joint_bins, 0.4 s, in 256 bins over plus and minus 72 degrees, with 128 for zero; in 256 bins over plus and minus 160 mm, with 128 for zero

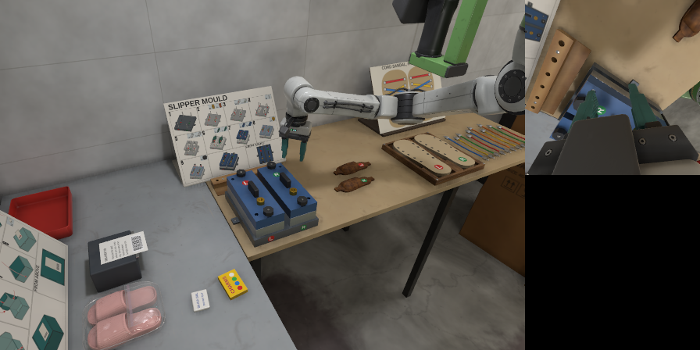R joints 11 58 -82 100 59 -102 124, 784 290 114, 1 0 -100, -66 -76 -1, 50. Torso joints 489. Base. Camera -56 762 717, 75 -32 -58, -39 -92 1

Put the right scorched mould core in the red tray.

163 134 106 159 133 133 99 224 129 128 128 128
